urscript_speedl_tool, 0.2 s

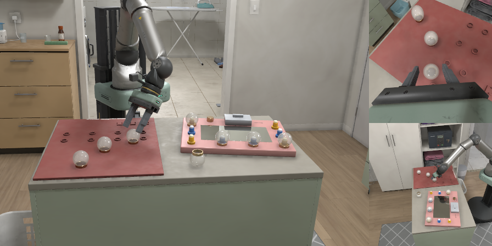R -161 495 1265, -41 82 -41, -71 0 71, 60. Base. Camera 563, 1 35 94, 100 -3 0

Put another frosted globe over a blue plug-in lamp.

speedl(in_tool([-0.067, -0.003, 0.090, 0.00, 0.00, 0.00]), a=5)
rq_move(115)
set_base([0.000, 0.000, 0.00])
